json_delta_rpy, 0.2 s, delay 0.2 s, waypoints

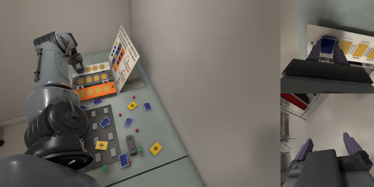R -417 -256 950, -78 -20 -59, 15 86 -49, 94. L -18 906 836, 0 0 -100, 100 -1 0, 39. Base. Head 72 52. Camera 184 72 1463, 20 59 -78, 95 -32 0

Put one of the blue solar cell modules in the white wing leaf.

{"right": {"position": {"x": 0.2, "y": -0.3, "z": 0.1}}, "left": {"position": {"x": 0.4, "y": 0.4, "z": 0.7}, "rotation": {"roll": 0.4, "pitch": 0.4, "yaw": -0.5}, "grip": 0.49}, "base": {"forward": -0.3, "left": -0.5, "turn_left": 0.0}, "head": {"pan": -0.6, "tilt": 0.0}}
